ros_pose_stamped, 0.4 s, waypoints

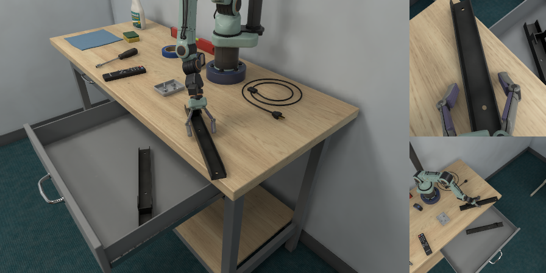R 440 -56 901, 58 20 -79, 34 -94 1, 64. Camera 1168 29 1435, -79 -8 -60, -10 100 -1
pose: {position: {x: 0.4399, y: -0.0558, z: 0.9014}, orientation: {x: -0.931, y: -0.162, z: -0.323, w: 0.053}}
gripper: {position: 0.0638}

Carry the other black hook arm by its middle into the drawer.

pose: {position: {x: 0.4397, y: -0.0559, z: 0.9014}, orientation: {x: -0.932, y: -0.160, z: -0.320, w: 0.055}}
gripper: {position: 0.0134}
